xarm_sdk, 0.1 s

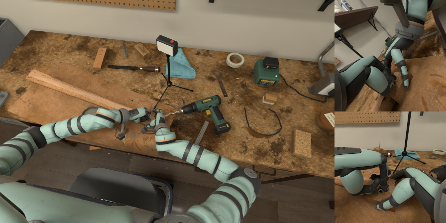R 423 -39 23, 17 69 -71, 97 -23 1, 67, tips 12 0 105, 18 79 105, 2 79 105. L 414 -32 38, 16 -31 -94, -66 67 -34, 0, tips 18 -37 67, 15 -40 104, 5 -37 63. Base. Camera 119 -211 750, 44 12 -89, 20 -98 -4
right.set_servo_cartesian([423.0, -38.9, 23.3, 179.2, -44.9, 77.4])
right.set_gripper_position(703)
right.move_thumb(11.9, -0.1, 104.8)
right.move_index(17.6, 79.0, 105.5)
right.move_middle(2.4, 79.3, 105.5)
left.set_servo_cartesian([413.9, -32.4, 38.3, -160.3, -5.9, -137.3])
left.set_gripper_position(0)
left.move_thumb(17.8, -37.0, 67.5)
left.move_index(15.0, -39.7, 104.5)
left.move_middle(5.2, -36.7, 62.6)
base.move(0.0, 0.0, 0.0)

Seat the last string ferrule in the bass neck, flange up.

right.set_servo_cartesian([422.9, -39.5, 24.8, 179.3, -44.9, 77.4])
right.set_gripper_position(546)
right.move_thumb(14.9, 25.7, 103.9)
right.move_index(17.6, 60.7, 105.6)
right.move_middle(3.1, 70.1, 104.8)
left.set_servo_cartesian([414.0, -31.5, 30.2, -160.8, -5.7, -137.2])
left.move_thumb(18.2, -37.4, 67.1)
left.move_index(15.4, -36.5, 103.7)
left.move_middle(5.4, -37.0, 63.1)
base.move(0.0, -0.1, 0.0)
